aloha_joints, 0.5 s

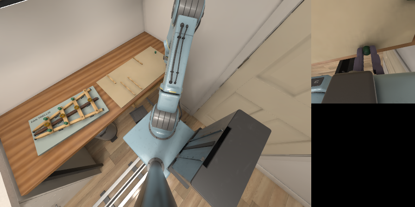R joints 61 44 11 108 -24 34 -43, 361 -397 903, 0 -1 -100, -8 -100 1, 15. Torso joints 579. Base. Camera -17 140 1545, 30 -32 -90, -72 -69 0
[1.060, 0.765, 0.193, 1.879, -0.427, 0.598, -0.758, 0.21, 0.579, 0.000, 0.000, 0.000]

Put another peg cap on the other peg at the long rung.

[1.070, 0.712, 0.209, 1.877, -0.427, 0.662, -0.788, 0.00, 0.579, 0.000, 0.000, 0.000]
